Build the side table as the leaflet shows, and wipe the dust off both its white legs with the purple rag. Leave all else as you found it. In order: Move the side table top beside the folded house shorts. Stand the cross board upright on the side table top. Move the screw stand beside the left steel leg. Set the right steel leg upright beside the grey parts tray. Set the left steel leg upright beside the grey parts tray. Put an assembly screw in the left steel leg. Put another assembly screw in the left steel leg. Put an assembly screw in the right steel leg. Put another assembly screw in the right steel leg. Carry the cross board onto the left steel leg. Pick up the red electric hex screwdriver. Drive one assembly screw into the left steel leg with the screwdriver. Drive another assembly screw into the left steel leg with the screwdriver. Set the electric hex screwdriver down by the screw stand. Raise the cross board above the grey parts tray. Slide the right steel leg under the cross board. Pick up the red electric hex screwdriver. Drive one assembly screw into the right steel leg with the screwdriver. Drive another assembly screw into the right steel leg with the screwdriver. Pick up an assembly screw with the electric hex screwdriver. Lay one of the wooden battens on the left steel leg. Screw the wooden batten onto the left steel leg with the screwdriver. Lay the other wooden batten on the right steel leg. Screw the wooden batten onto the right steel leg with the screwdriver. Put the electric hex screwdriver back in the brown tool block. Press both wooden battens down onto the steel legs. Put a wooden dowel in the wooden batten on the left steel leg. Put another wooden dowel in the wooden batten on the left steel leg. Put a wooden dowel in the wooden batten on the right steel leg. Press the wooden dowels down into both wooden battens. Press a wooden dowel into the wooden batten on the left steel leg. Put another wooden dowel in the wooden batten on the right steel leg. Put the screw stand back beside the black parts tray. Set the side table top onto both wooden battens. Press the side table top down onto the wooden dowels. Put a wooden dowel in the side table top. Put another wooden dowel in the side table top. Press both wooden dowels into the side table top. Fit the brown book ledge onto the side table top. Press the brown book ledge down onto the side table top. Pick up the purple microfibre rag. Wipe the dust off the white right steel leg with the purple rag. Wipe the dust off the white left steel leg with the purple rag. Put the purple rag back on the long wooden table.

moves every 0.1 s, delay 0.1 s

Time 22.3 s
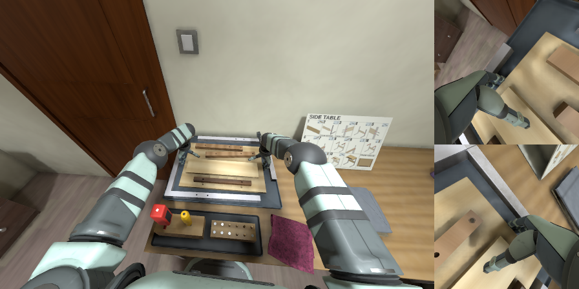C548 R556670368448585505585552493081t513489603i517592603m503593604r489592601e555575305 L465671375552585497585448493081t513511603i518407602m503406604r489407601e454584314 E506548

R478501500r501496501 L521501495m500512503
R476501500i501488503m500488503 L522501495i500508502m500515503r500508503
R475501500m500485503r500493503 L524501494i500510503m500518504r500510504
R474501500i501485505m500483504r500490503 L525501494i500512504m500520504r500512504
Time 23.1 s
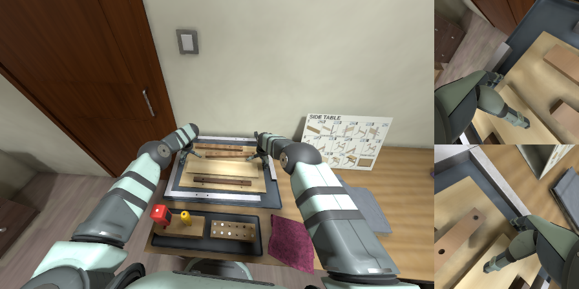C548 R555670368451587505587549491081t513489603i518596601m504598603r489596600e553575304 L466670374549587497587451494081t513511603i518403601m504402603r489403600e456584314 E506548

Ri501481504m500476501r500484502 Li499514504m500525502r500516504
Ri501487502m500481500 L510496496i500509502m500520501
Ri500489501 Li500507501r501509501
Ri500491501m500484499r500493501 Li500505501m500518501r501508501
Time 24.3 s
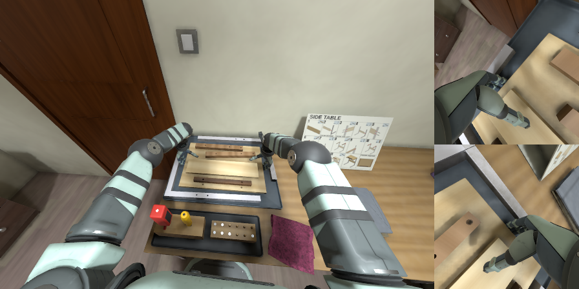C548 R558669367446584504584554494081t513490603i518587605m503587605r490587603e558574304 L463670374554584496584446493081t513510603i518414605m504414606r490415603e450583314 E506548

Ri501502498m501492501r500502499 Li500496498m500511500r500499500
Li501496498m500511500r500499500
Ri501502498m501492501 Li501496498m500511501r500499500
Ri501502498r500501500 Li501496498m500511501r500499500
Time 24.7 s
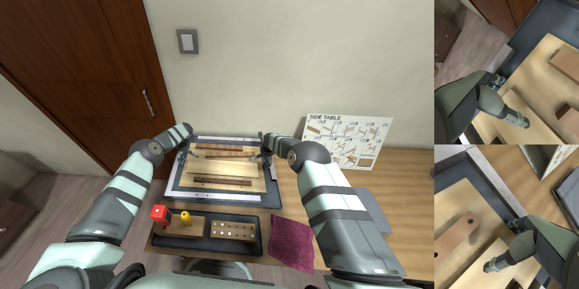C548 R558669367445584504583555494081t513490603i518590604m503589605r490590602e558574304 L463670375554584496583445493081t513510603i518410604m503411605r490411603e451583314 E506548

Ri501503498m501492501 Li500496498m500510501r500499500
Li500496498r500499500
Ri500503498m501492502 Li500496498m501510501
Ri500503498
R496499499i500503498 L505499497
R497500499i500503498 L505500497499500499500i499500500
R497502500500500500500 L505501497499500500500i500501500
R497503500i500503498m500492501 L506501497m500510502
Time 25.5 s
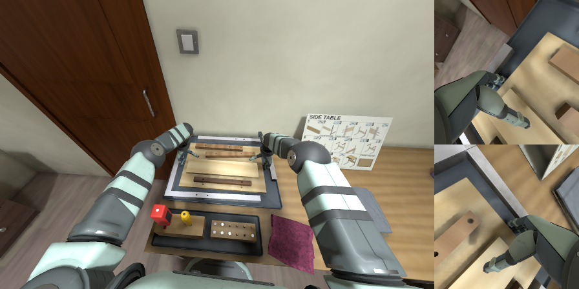C548 R558670368446584504584554493081t513489603i518590604m503589606r490590603e558575304 L463671375554584496584446493081t513511603i517411604m504412605r490410603e453584314 E506548

R494502499i500501500 L509501497
R492501499501499500500i500499500 L512501497500501499500m500509502
R489501499m501493501 L514501496m500509502
R487501500i500498501 L516501496
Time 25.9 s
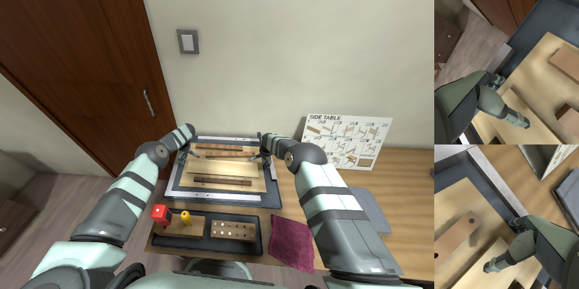C548 R557670368448585505585552494081t513489603i518591603m503591605r490591602e556576305 L464671375552585496585448493081t513511603i518410604m504409605r490409602e455585314 E506548

R485500500r499499500 L517501496
R484501500500499503500i500495502 L519501496i500503501r500502500
R483501500i500493502m500486503r500496501 L520501496i500505502m500514503
R482501500i500491504r500494502 L521501495i500507503m500517503r500505501
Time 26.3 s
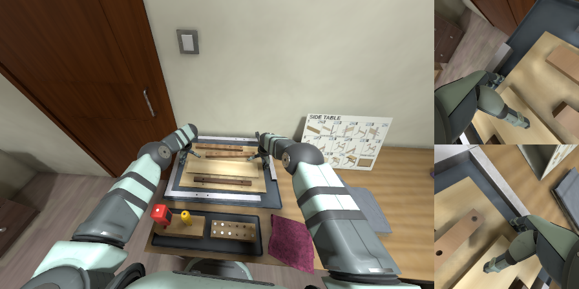C548 R556670368449586505586551493081t513489603i518596601m503596603r489596600e555576305 L466671375550586496586449494081t513511603i517405602m503404604r489405600e457585314 E506548

Ri500489504m501482504r500492502 L520502495i500509503m500519503r500507502
R483501499i500487505m501480504r500490503 Li500511504m500522503r500509503
Ri500485505m501478504r500488503 Li500514505m500524504r500511504
Ri500483506m501476505r500487504 Li500516506m500525504r501512504
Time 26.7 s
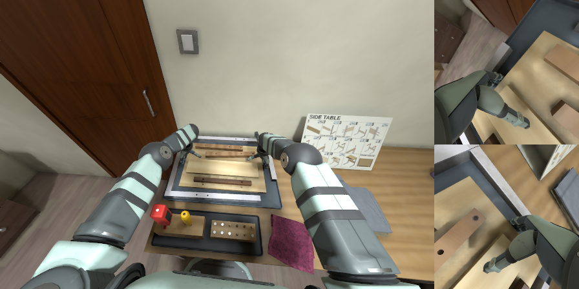C548 R555670368450586505586550493081t513489603i518596601m503597603r489596600e554576305 L466671375550587496586450494081t513511603i518403601m503402603r489404600e457585314 E506548

Ri499482506m501475504r500486504 Li500517506m500527504r501513504
Ri499481506m501474504r500486504 L519501495i500518506m500528503r501515504
Ri499481506m501474504r500486504 Li500519506m500529503r501515504
Ri499480506m501473503r500485504 Li500520506m500530503r500516504
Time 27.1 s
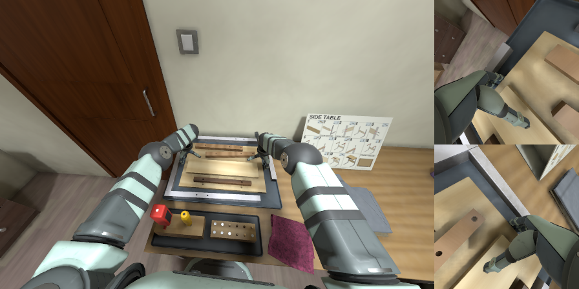C548 R556670368450587505586550492081t513489603i518594602m503595604r489594601e554576304 L466671375549587496587451494081t513511603i518405602m503404603r489405600e457585313 E506548

Ri500480505m501473502 L521501495i500521506m500531502r500516504
R478501500i500480505m500473502r500486503 L523501495i500522506m500531502r501517504
R476501500m500473502r500486503 L525501495i500523506m500532502r501517504
R474500500i499479505r500485503 L526501495i500523506m500533502r501518504
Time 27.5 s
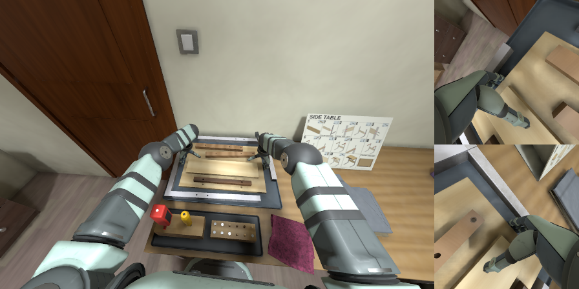C548 R556670368451587505587549492081t513490603i518592603m503593605r489592602e554576304 L465671375549587497587451494081t513511603i518406602m503405604r489407601e457585313 E506548

R473500500m501472501 L527501494i500524506
Ri499478505m501471501 L528501494i500525506m501534501r501519504
Rm501470501r500484503 Li500526506m501535501
Rm501469501r500483503 Li500527506r501520504
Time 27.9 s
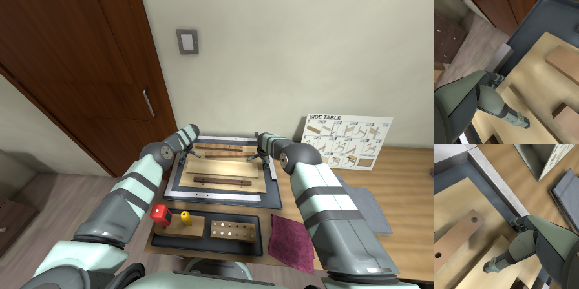C548 R556670368452587505587549492081t513489603i518593603m503594604r489592601e554576304 L465671374548588497587452494081t513511603i518407603m503406604r489407601e458585313 E506548

Rm501468501r500482503 Li500528506r501521504
Rm501467500 Li500528506m500535500
Rr500482504 Li500529506m500535500r501522504
Ri500478505m501466500r501481504 Li500530506
Rm501466500 L528500494r501522504
R473499500i500479505m501465499 L529499494m501534500
R473498500r500480503 L529498494i500529505
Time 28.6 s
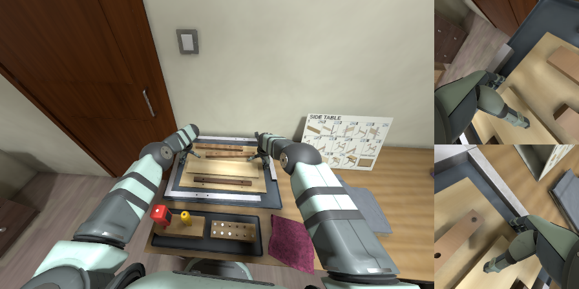C548 R556670368452588505587548492081t513489603i518593603m504593604r490592601e554576304 L465671374548588497588452494081t513510603i518410604m503409605r490410602e458585313 E506548

R500499498500500500500t500503502i499476506m500462498r500477502 L500498496500500500500i499529505m500533499r501521503
Ri499475506m500461497r500476502 L500498496r500521503
R493497498r500481500 Lr500513501
Ri499488502m500476496r500490500 Li499513501m500516498r500507500
